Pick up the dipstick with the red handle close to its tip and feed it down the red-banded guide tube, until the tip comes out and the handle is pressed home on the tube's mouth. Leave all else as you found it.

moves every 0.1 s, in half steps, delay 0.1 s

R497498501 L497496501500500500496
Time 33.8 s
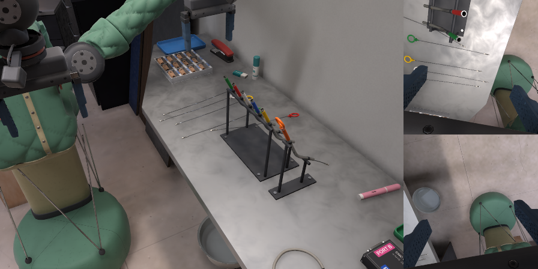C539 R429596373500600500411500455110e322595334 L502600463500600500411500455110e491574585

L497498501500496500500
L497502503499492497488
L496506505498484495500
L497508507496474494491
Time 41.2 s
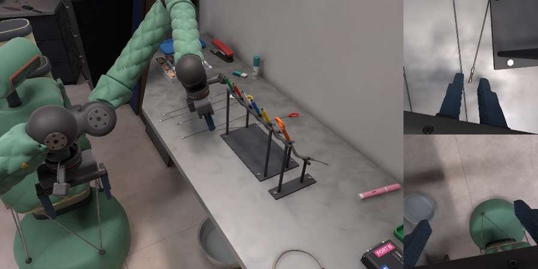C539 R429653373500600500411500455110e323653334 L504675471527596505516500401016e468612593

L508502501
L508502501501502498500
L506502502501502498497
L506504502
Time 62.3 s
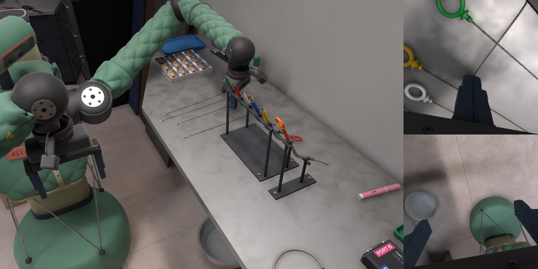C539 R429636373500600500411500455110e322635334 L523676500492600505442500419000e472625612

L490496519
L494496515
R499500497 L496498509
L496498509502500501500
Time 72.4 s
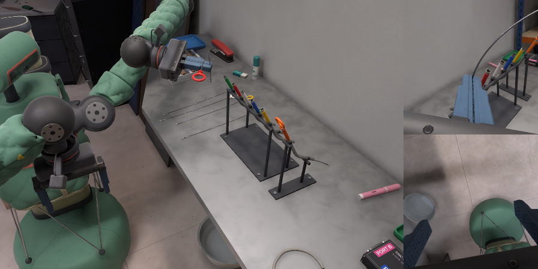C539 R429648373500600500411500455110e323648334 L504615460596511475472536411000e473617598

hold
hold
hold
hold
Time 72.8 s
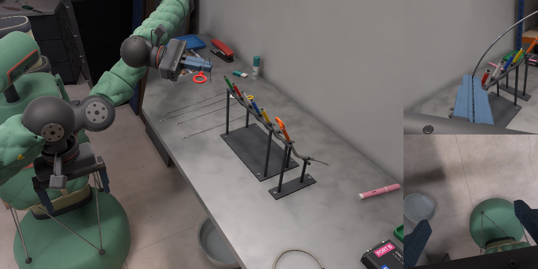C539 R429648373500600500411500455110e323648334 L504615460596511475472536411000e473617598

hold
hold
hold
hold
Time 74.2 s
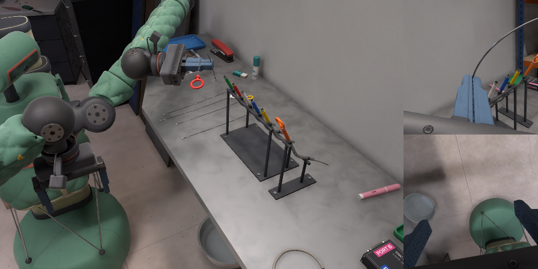C539 R429648373500600500411500455110e323648334 L505610454597488478483533407000e474610590

L504470469486496466500e511458439
L513478469491498476500e513466445
L521486472495498487500e516480452
L520498483e519494467
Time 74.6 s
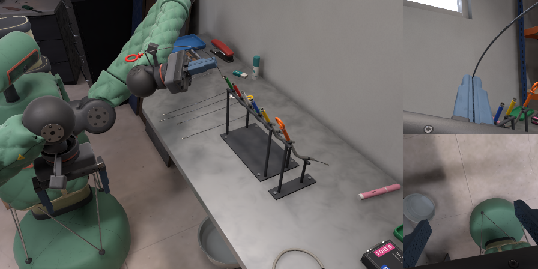C539 R429648373500600500411500455110e323648334 L507605447592465483493527404000e475602579

L516510494499500497500e517502481
L510512502
L505514504
L507516505
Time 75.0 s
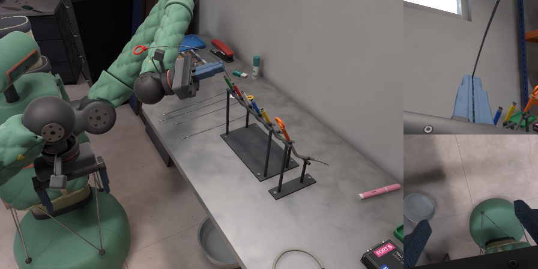C539 R429648373500600500411500455110e323648334 L511606445591462484494526404000e478601576

L508520506
L508522506
L509522508
L509524508e513510495
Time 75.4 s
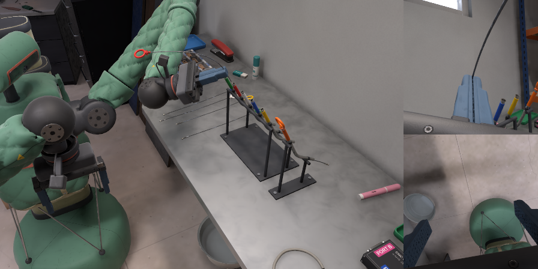C539 R429648373500600500411500455110e323648334 L513611445591462484494526404000e480604576

L509524508e511508494
L508522506
L508518506
L505510504
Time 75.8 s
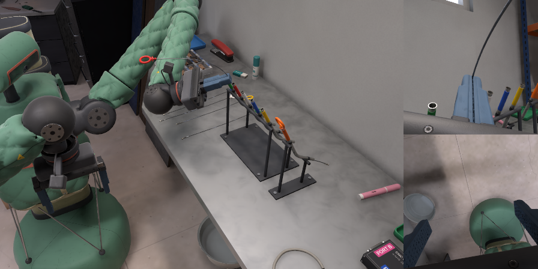C539 R429648373500600500411500455110e323648334 L516617447591462484494526404000e482607577

hold
hold
hold
hold
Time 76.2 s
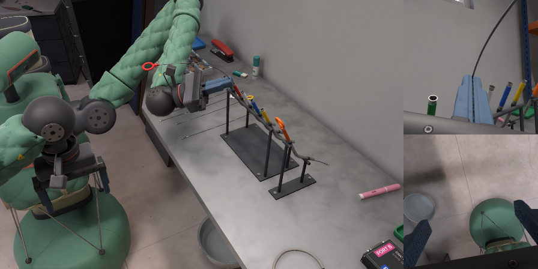C539 R429648373500600500411500455110e323648334 L517619447591462484494526404000e483608577

hold
hold
L497496503
hold
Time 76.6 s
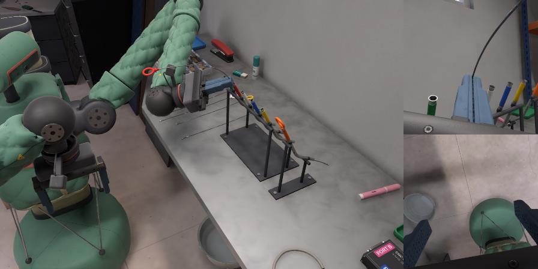C539 R429648373500600500411500455110e323648334 L517619447591462484494526404000e483608577

hold
hold
hold
hold
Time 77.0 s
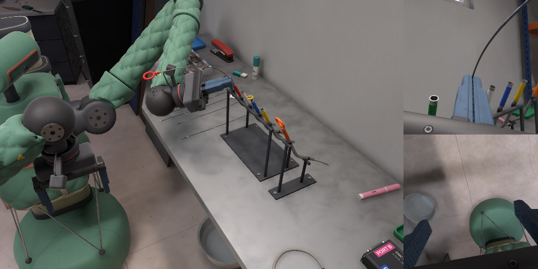C539 R429648373500600500411500455110e323648334 L517619447591462484494526404000e483608577

hold
hold
hold
hold
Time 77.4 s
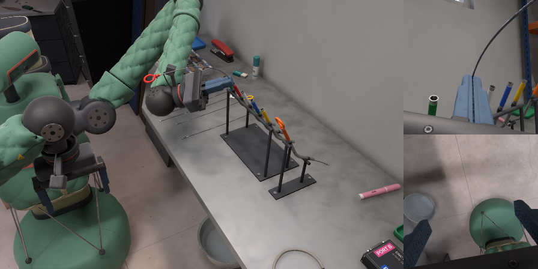C539 R429648373500600500411500455110e323648334 L517619447591462484494526404000e483608577

hold
hold
hold
hold
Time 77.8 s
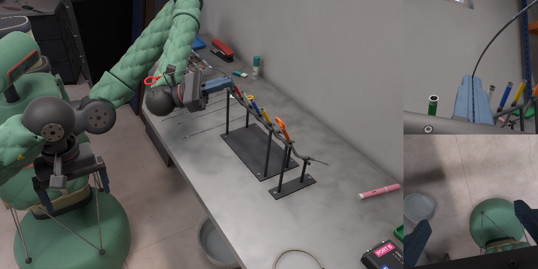C539 R429648373500600500411500455110e323648334 L517619447591462484494526404000e483608577

hold
hold
hold
hold
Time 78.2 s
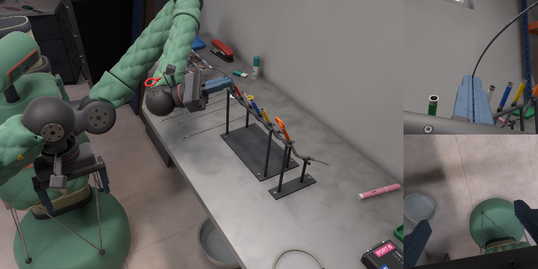C539 R429648373500600500411500455110e323648334 L517619447591462484494526404000e483608577

hold
hold
hold
hold
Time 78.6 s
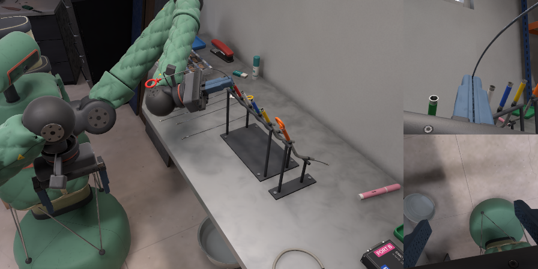C539 R429648373500600500411500455110e323648334 L517619447591462484494526404000e483608577

hold
hold
hold
hold
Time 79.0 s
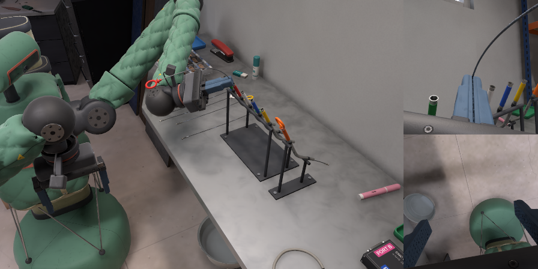C539 R429648373500600500411500455110e323648334 L517619447591462484494526404000e483608577

hold
hold
hold
L497496501500500500530
hold
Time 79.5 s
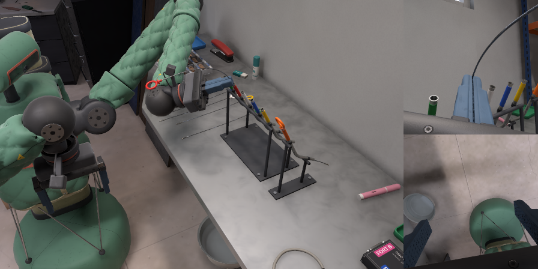C539 R429648373500600500411500455110e323648334 L517619447591462484494526404000e483608577

hold
hold
hold
hold
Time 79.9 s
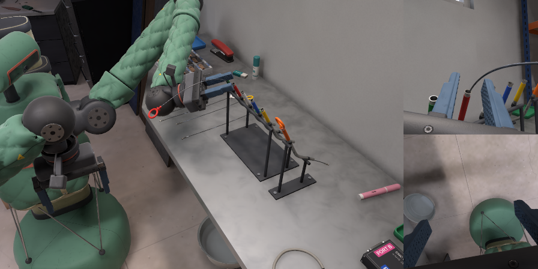C539 R429648373500600500411500455110e323648334 L517619447591463484494526404030e482608577

L496496500501500498500
L494494499505498498500
L489492495510496498500
L482486490517492496500
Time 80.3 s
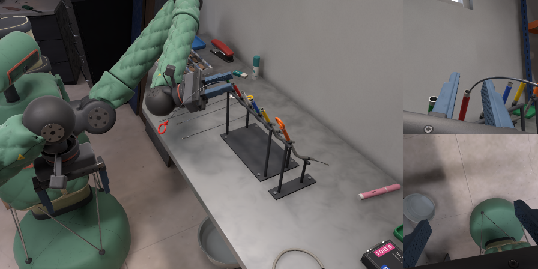C539 R429648373500600500411500455110e323648334 L517618447591462484495529404030e482607577

L477482488524490495500e468444469
L473482486528488495500e464444467
L472482488529488493500e487468470
L473484486529488493500e505486472
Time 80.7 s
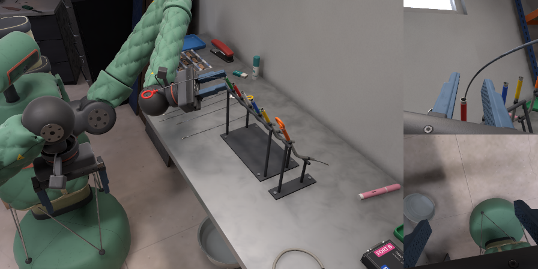C539 R429648373500600500411500455110e323648334 L512615444591461484504546411030e475597573

L473488486529488493500e514494473
L471490487527488494500e510492472
L472490490524490495500e499482471
L477492492517494496500e501486477
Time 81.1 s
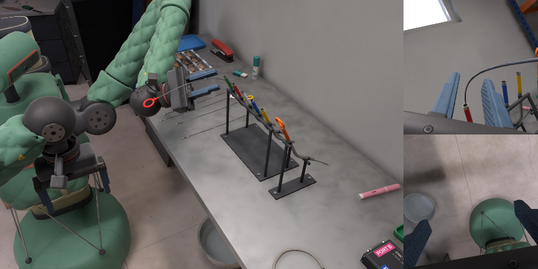C539 R429648373500600500411500455110e323648334 L507614441591461484514563423030e475594569

L485494496511496496500e510498482
L494498499505498498500
hold
hold
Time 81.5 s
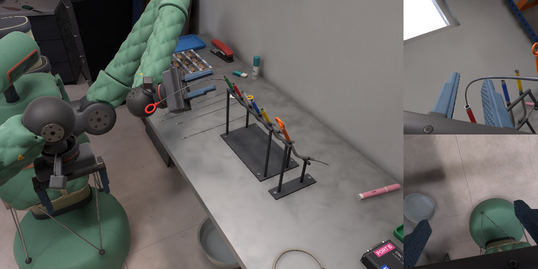C539 R429648373500600500411500455110e323648334 L505613440590460483517568429030e475593567

L496496500500500500470
hold
hold
hold
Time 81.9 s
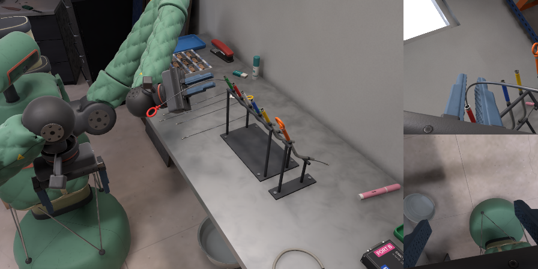C539 R429648373500600500411500455110e323648334 L504613440590460483517568429003e475593567

hold
hold
L499496502499500502500
L501494503496500505500
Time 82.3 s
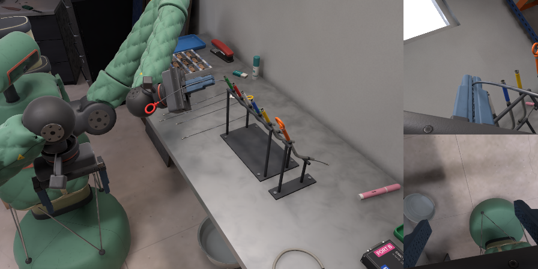C539 R429648373500600500411500455110e323648334 L504613440590461483517568429000e475593567

L502490505493500512500
L508488508489500521500
L511484509486500529500
L514484508484500532500
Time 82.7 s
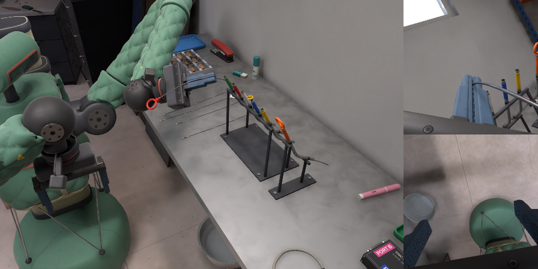C539 R429648373500600500411500455110e323648334 L506612441595471486509565424000e477596569

L514486508484500532500e525528507
L515492511484500532500e525530507
L517496512483500534500e530536506
L520502513483500534500e533540505
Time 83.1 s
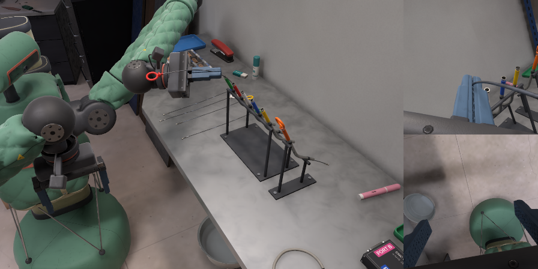C539 R429648373500600500411500455110e323648334 L510610443599493488494556417000e482603572

L522508514484500532500e533540505
L522518514486500529500
L522526514488500523500
L519526510490500518500
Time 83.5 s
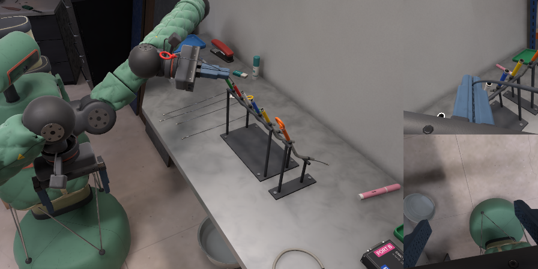C539 R429648373500600500411500455110e323648334 L515614446598515487482543412000e488612575

L514520508493500512530
L504510506
hold
L497496501
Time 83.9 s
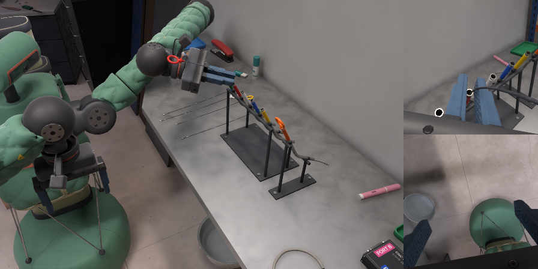C539 R429648373500600500411500455110e323648334 L518618447597522487479538410022e493620576

hold
hold
L496496500501500498500
L494494499501500494500
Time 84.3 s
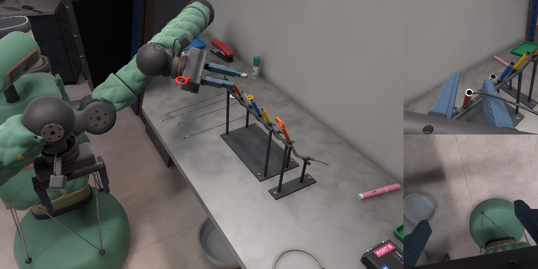C539 R429648373500600500411500455110e323648334 L518618447597522487479538410030e493620576

L488490497502500486500
L483486495502502475500
L478484491503502468500
L478484491502502464500
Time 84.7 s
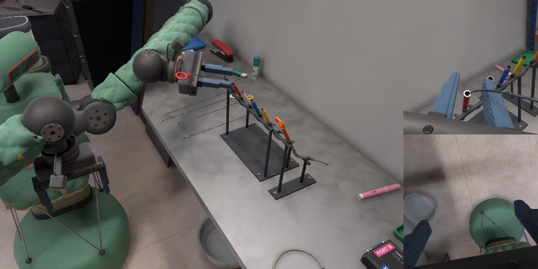C539 R429648373500600500411500455110e323648334 L516616446599508486484542411030e491617576

L476482490503502462500
L475480492503502462500
L473478491503502462500
L475480492502502464500e483466478
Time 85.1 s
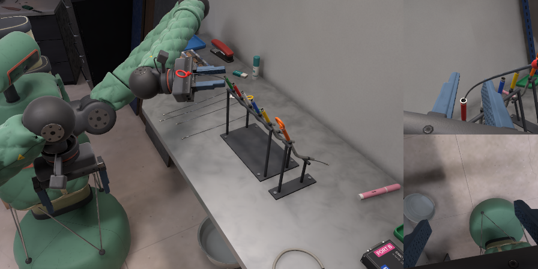C539 R429648373500600500411500455110e323648334 L511613444597481485495547412030e488611574

L477482492501500468500
L481484494502500475500
L487490494503502484500
L494494499
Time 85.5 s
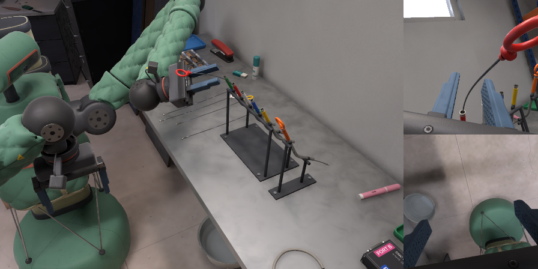C539 R429648373500600500411500455110e323648334 L507610442591462484505548412030e484605571

hold
hold
L497496501498500499470
hold
hold
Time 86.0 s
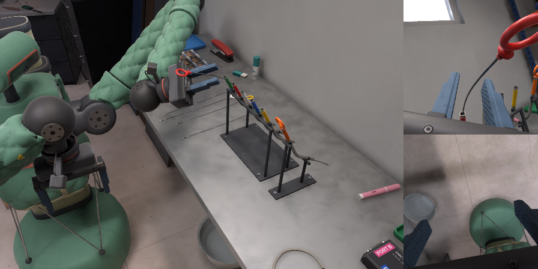C539 R429648373500600500411500455110e323648334 L507610442590460483505548412030e484605571

hold
hold
L499496502498500504500
L503494503497500507500
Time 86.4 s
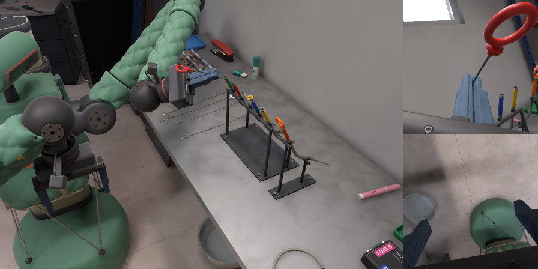C539 R429648373500600500411500455110e323648334 L507610442590460483505548412000e484605571

L508494506493498517500
L516494509488498523500e521520496
L521498511486500529500e526530500
L524504515485500530500e531540504
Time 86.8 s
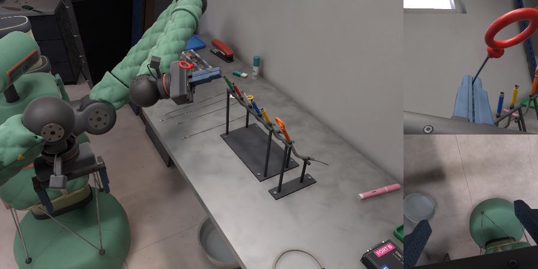C539 R429648373500600500411500455110e323648334 L510609443594470486500543410000e486608572

L524514515486500527500e532542503
L526524515488500523500e532544503
L520528513491500516500
L515526511493500510534
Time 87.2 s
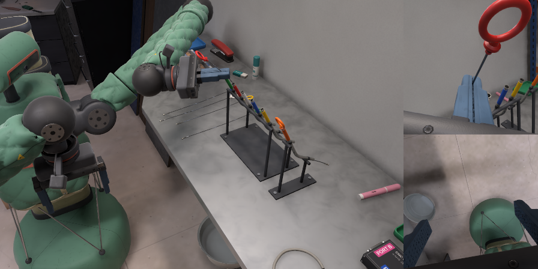C539 R429648373500600500411500455110e323648334 L516613445599489488492533406000e492617574

L508516508
L501504503499500502500
hold
hold
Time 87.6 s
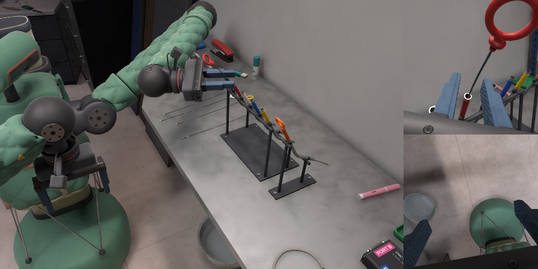C539 R429648373500600500411500455110e322648334 L519617447599493488491530405034e495622575

L492490499500500496500
L485480496499500491506
L470462489502502481500
L456444481502504470503
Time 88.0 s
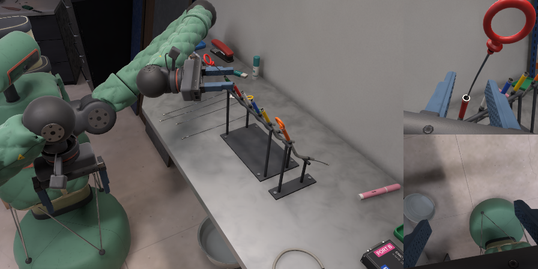C539 R429648373500600500411500455110e323648334 L517615446599490488492530405040e494620575

L449434478502504466500
L449432476503504468500e465440474
L458444480502502475500e469448476
L468458488502502481500e479466482
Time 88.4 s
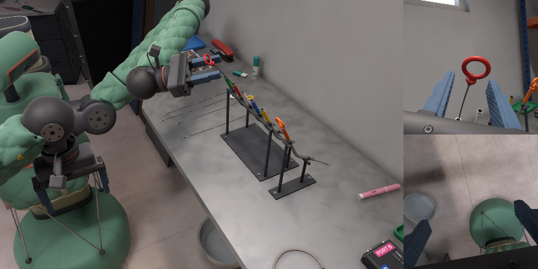C539 R429648373500600500411500455110e323648334 L508603442594469485496533406043e487608571

L481476494501502487500
L492488499
hold
hold
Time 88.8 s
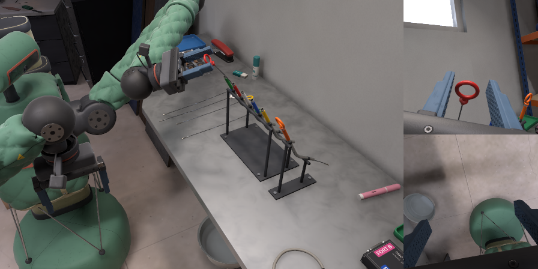C539 R429648373500600500411500455110e323648334 L504598440590460484498534406043e484603570

L497498503502500501497
L497502507504502500495
L497502507
L497502507503502499500
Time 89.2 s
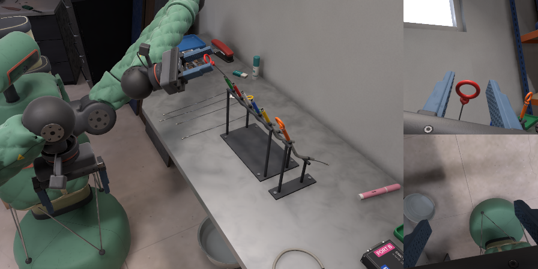C539 R429648373500600500411500455110e323648334 L504598440590461483498536407038e484604571

hold
L497498503502500501462
hold
hold
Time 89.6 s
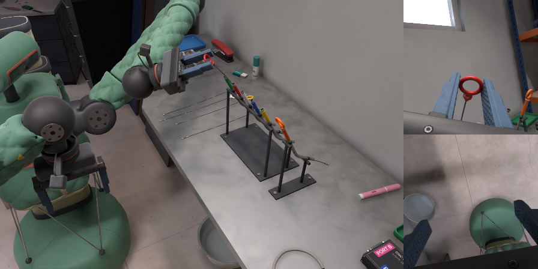C539 R429648373500600500411500455110e323648334 L504599441590461482497537407028e484606572

hold
L501498503499500502500
L505500504497500507500
L515504506493498517500
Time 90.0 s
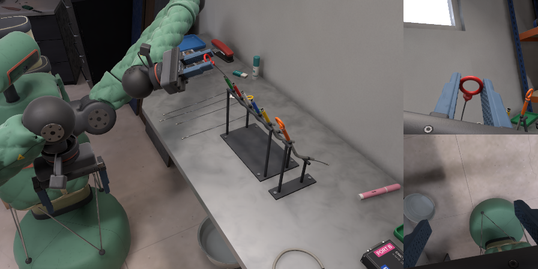C539 R429648373500600500411500455110e323648334 L504599441590462482497537407028e484606573

L524508510491498527500
L528514512490498528500
L529520513490498524500
L526526511493498517500e524528499
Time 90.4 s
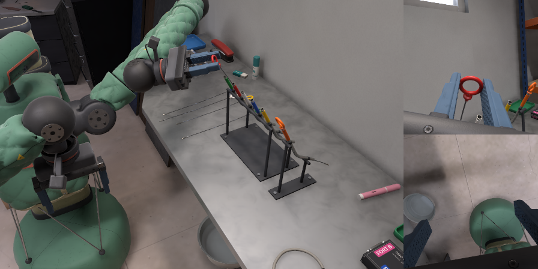C539 R429648373500600500411500455110e323648334 L509602443596476485492531405028e488611573

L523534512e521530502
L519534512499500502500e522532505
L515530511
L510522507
